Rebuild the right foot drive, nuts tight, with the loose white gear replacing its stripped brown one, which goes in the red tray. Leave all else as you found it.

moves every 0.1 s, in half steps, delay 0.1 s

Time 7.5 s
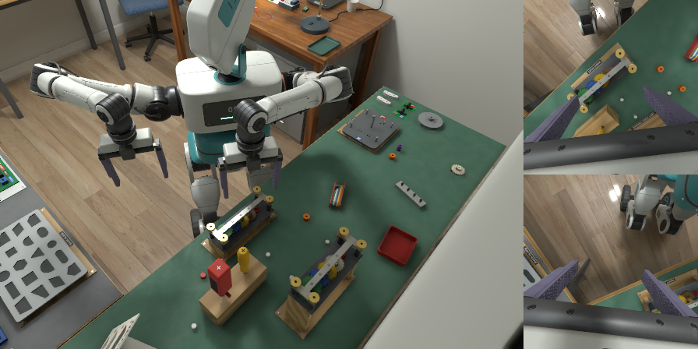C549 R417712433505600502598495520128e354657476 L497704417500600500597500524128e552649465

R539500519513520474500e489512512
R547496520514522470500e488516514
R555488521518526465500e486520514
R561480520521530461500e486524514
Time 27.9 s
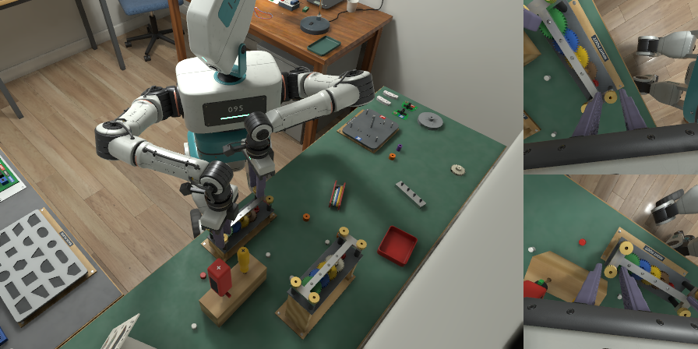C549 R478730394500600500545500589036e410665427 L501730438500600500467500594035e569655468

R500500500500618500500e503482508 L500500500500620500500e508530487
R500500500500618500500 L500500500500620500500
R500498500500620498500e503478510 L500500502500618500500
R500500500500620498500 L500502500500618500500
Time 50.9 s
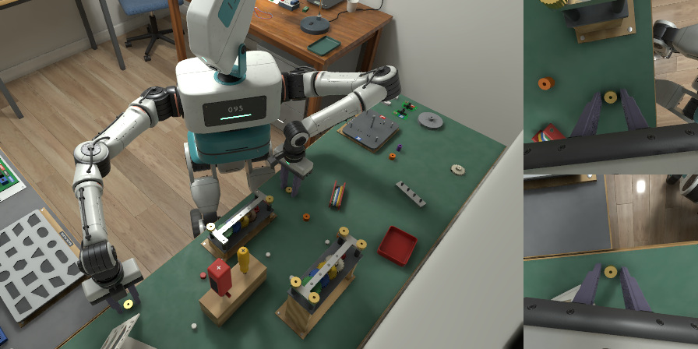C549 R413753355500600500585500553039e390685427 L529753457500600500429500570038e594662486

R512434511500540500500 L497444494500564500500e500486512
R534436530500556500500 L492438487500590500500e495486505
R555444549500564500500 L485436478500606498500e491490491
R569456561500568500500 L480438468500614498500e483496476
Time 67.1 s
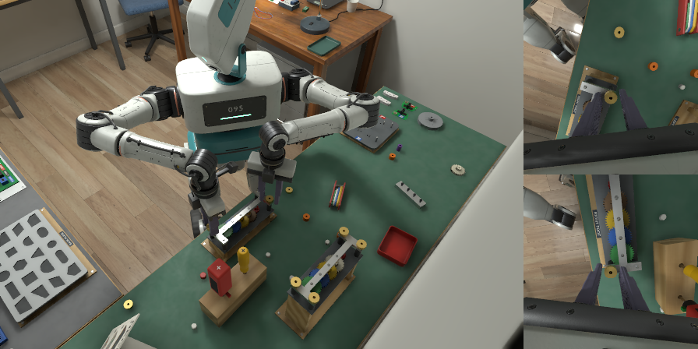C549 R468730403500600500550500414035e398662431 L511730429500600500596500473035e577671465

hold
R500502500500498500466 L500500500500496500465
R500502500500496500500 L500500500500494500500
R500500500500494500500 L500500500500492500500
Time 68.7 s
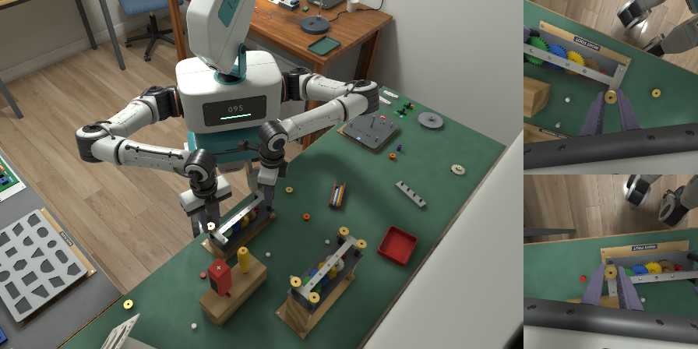C549 R468730403500600500578500563024e397671428 L511730429500600500512500599023e575661468

R502500500500380500500 L500500500500380502500
R502500500500380500500e501512496 L500500500500380500500e490470513
R502500500500380500500 L500500502500380500500
R502500500500380500500 L500500502500382500500
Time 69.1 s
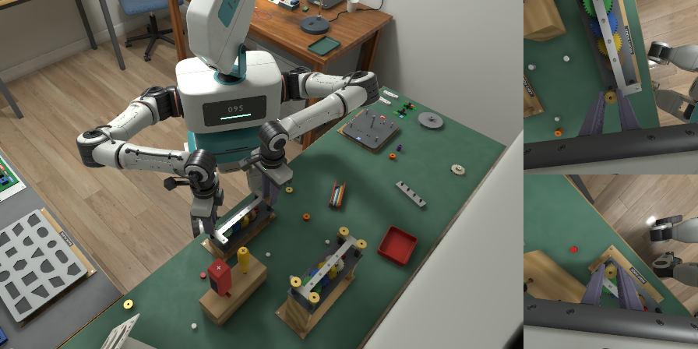C549 R468730403500600500499500600024e397673427 L511730429500600500430500571023e573655470

R502500500500380500500e502510498 L500500502500382500500e484468514
R502500500500380500500 L500500502500380500500
R502500502500380500500 L500500502500380500500
R502500502500380500500e502510498 L500500502500380500500e476464517
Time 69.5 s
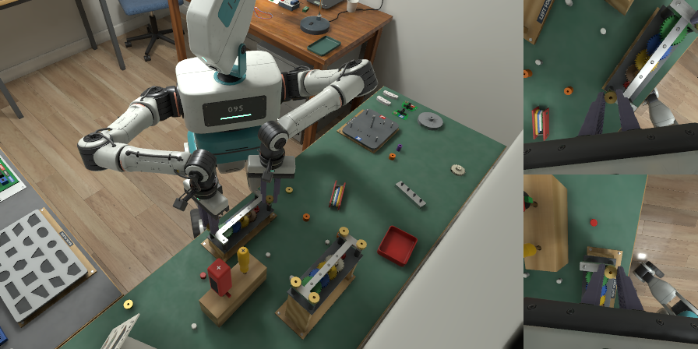C549 R468730403500600500421500562024e397676426 L511730429500600500401500490023e570648473

R502500502500380500500 L500500502500380502500
R500500502500380500500 L500500502500382502500
R500500502500380500500e502508498 L498500502500382500500
R500500502500380500500 L498500502500380500500e461464521
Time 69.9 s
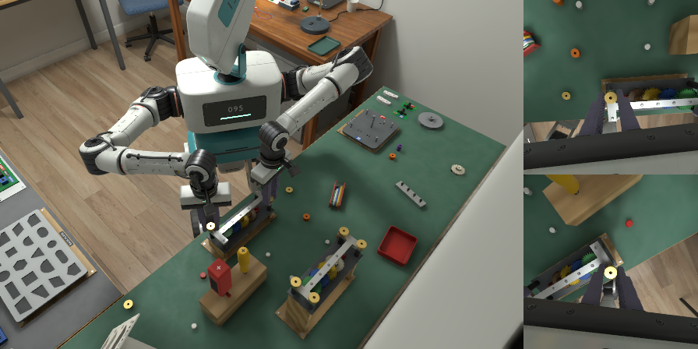C549 R468730403500600500403500477024e398679425 L511730429500600500446500416023e565641477

R500500502500388500500 L500500500500388500500
R500500502500430500500 L500500500500430500500
R500500500500474500500
hold
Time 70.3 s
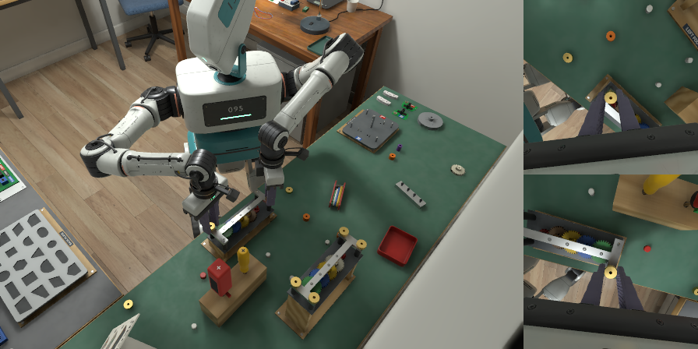C549 R468730403500600500444500417024e398681425 L511730429500600500517500401023e558635481

L500502500500500500500
hold
R500500500500502500511 L500502500500500500512
L500502500500502500500
R500500500500504500500 L498502500500506500500
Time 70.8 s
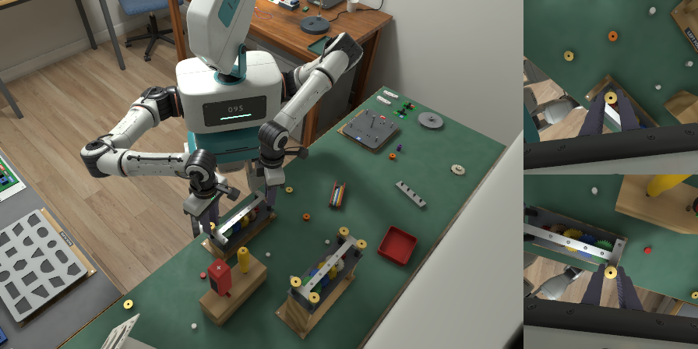C549 R468730403500600500445500416024e398681425 L511730429500600500519500402023e558635481

R500500500500508500500 L498502500500508500500
R500500500500512500500 L500500500500512500500
R500500500500526500500 L502498500500526500500
R500500500500546500500 L500498500500546500500
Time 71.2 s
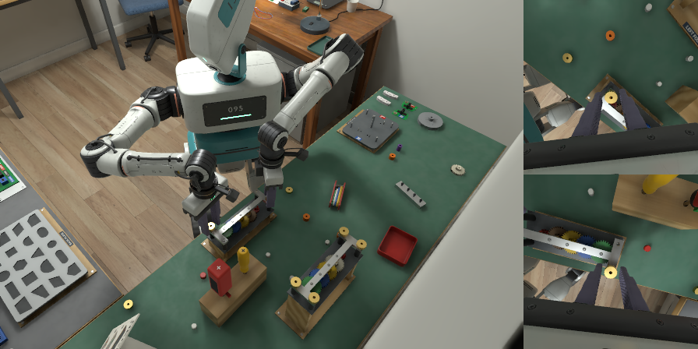C549 R468730403500600500439500421035e398681425 L511730429500600500510500401035e558636480

R500500500500578500500e498488502 L500500500500578500500
R500500500500604500500 L500500500500604500500
R500500500500616500500 L500500500500616500500
R498500500500620500500e499484504 L500502500500620500500
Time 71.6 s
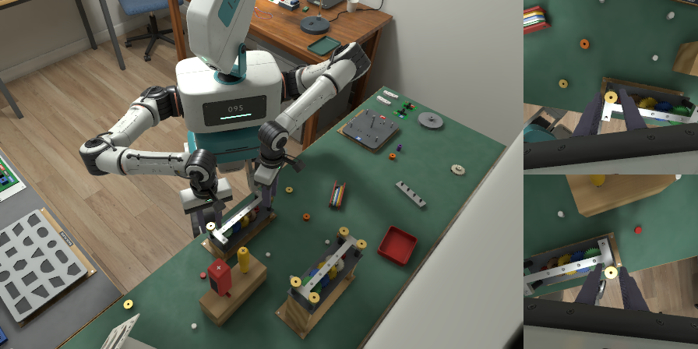C549 R468730403500600500404500472035e398679425 L511730429500600500450500414035e563640478

R500500500500620500500 L500500500500620500500
R500500500500620500500 L500500500500618500500e520530485
R500500500500620500500 L500500498500618500500
R500500500500620500500 L500500500500620500500
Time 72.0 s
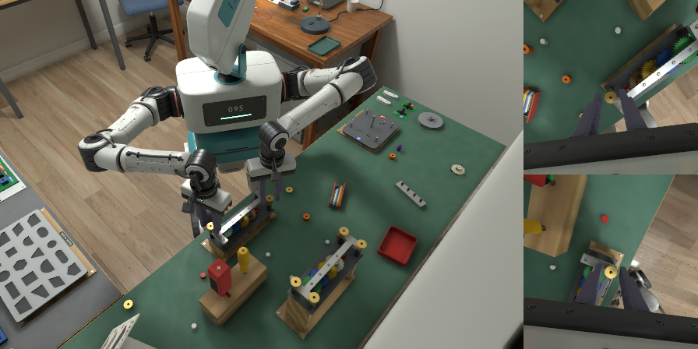C549 R468730403500600500419500558035e397676426 L511730429500600500401500485035e569648474

R500500500500620500500e499484504 L500500500500620500500
R500500500500620500500 L500500500500620500500
R500498500500620500500 L500500500500620500500e511526490
R500500500500620500500e497484506 L500502500500618500500
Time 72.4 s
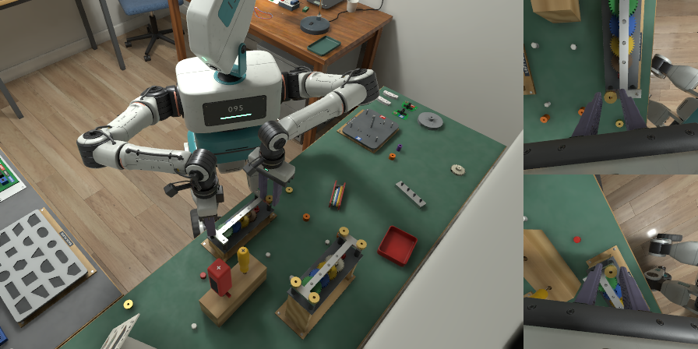C549 R468730403500600500495500600035e397674427 L511730429500600500427500569035e573655470

R500500500500620500500 L500500500500618500500
R500500502500618500500 L500500500500620500500
R500500500500618500500e499484506 L500502500500620500500
R500500500500620498500 L500500500500620500500
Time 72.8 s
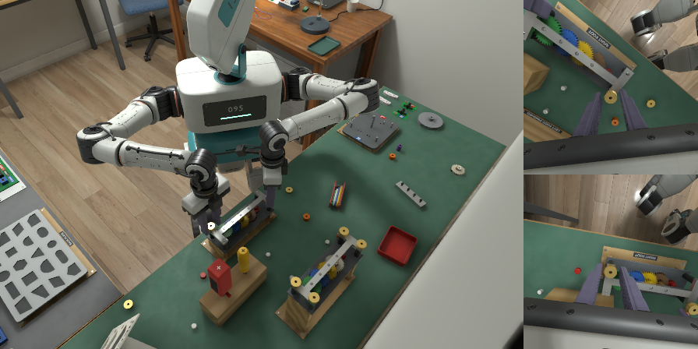C549 R468730403500600499575501567035e397671427 L511730429500600500508500600035e575661468

R500500500500620498500 L500500500500620500500e503520492
R500500500502620500500 L500500500500618500500
R500500500502620500500e503478508 L500500500500618500500
R500500500500620500500 L500500500500620500500
